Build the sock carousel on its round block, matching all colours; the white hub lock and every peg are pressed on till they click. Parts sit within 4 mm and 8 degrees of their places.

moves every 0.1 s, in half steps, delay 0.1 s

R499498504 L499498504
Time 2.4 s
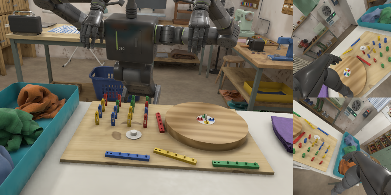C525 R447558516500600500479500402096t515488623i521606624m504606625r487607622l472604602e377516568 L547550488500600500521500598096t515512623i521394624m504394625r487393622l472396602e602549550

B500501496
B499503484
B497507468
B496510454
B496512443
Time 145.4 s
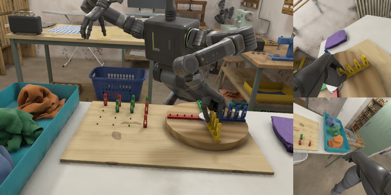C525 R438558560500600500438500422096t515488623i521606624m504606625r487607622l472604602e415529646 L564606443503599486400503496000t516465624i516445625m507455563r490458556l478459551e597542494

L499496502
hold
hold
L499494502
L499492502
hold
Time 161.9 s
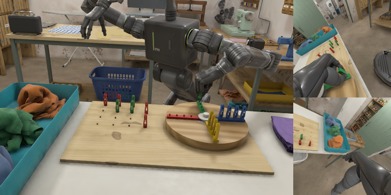C525 R439557560500600500438500422096t515488623i521606624m504606625r487607622l472604602e415529646 L563602492497599515600503501000t515464624i517444626m506455563r490458556l478459551e647572529

hold
hold
L498498499
hold
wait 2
L499504502498498499500
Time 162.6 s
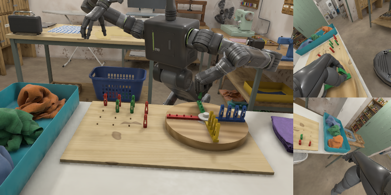C525 R439558560500600500438500422096t515488623i521606624m504606625r487607622l472604602e415529646 L563602491497599515600503501000t515464624i517444626m506455563r490458556l478459551e647571529

L499510502496496499500t503486495i501513495r500499499l500499500
L499514502496496499500
L500512500
L499514502
L499516502
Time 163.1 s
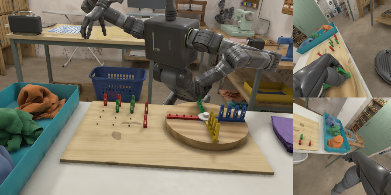C525 R439557560500600500438500422096t515488623i521606624m504606625r487607622l472604602e415529646 L563605491497599513600502503000t516464624i516444626m506455563r490457556l478458551e647572530

L499520502
L500526500501500498500
hold
hold
Lt500486496i503514495
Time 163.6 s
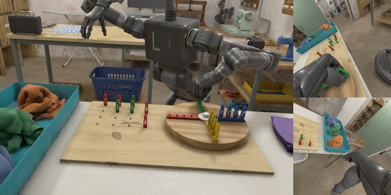C525 R439557560500600500438500422096t515488623i521606624m504606625r487607622l472604602e415529646 L563607491497599513600502503000t517465624i517445625m506455563r490457556l478458551e648572530

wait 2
L497506503501496498500
L495498502501494498500
L492498503500494500500
L492498503500494500500
L495498502
